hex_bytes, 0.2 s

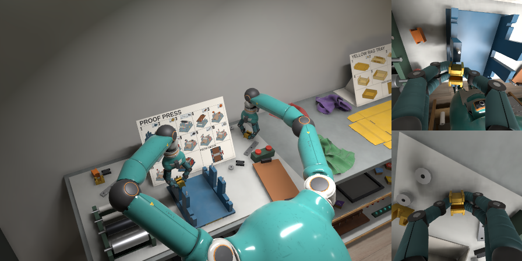R 262 1149 1400, 0 100 0, 82 0 -58, 19, tips 0 -18 144, 12 18 146, -12 18 146. L -65 1017 952, 17 98 -2, 89 -15 44, 19, tips 0 17 144, 12 -18 146, -12 -18 146. Base. Camera 1177, 0 63 78, 100 0 0

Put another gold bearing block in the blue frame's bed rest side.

8038007818077F37D6F7B8008008008008008008008008007F77FF81681D8007FFF88800800800800800800800800800800800800
